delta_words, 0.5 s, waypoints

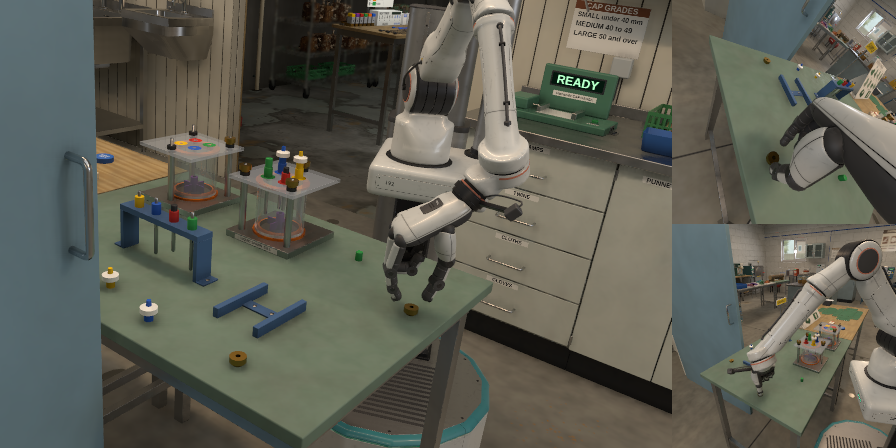R 204 564 1111, 0 100 1, -99 0 -14, 21, tips 21 37 176, 22 96 178, 9 62 106, -14 57 94, -31 56 84. Base. Camera 611, 4 37 93, 99 -11 0

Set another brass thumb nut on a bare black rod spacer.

R right 1 down 26 away 1 open 1t500500500i500500500m500500500r500499499l501501499 B500500500
